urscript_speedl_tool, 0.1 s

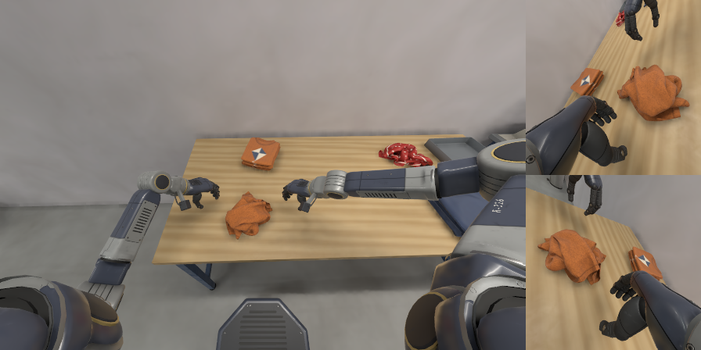R 122 600 378, 0 100 0, -69 0 72, 52, tips 15 13 125, 21 80 126, 4 80 126, -13 81 122, -28 82 110. L -219 600 385, 0 100 1, -72 1 -69, 52, tips 15 -13 124, 21 -80 126, 4 -80 125, -13 -81 121, -27 -83 109. Base. Head 0 49. Camera 1534, 0 75 66, 100 0 0

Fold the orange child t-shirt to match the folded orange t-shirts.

speedl(in_tool([0.014, -0.006, 0.006, 0.01, -0.02, -0.15]), a=5) # right
rq_move(117) # right
set_thumb([0.000, 0.000, 0.000]) # right
set_index([0.000, 0.000, 0.000]) # right
set_middle([0.000, 0.000, 0.000]) # right
set_ring([0.000, 0.000, 0.000]) # right
set_little([0.000, 0.000, 0.000]) # right
speedl(in_tool([0.012, 0.013, 0.006, 0.01, -0.02, 0.14]), a=5) # left
rq_move(117) # left
set_thumb([0.000, 0.000, 0.000]) # left
set_index([0.000, 0.000, 0.000]) # left
set_middle([0.000, 0.000, 0.000]) # left
set_ring([0.000, 0.000, 0.000]) # left
set_little([0.000, 0.000, 0.000]) # left
set_base([0.000, 0.000, 0.00])
set_head([0.00, 0.00])
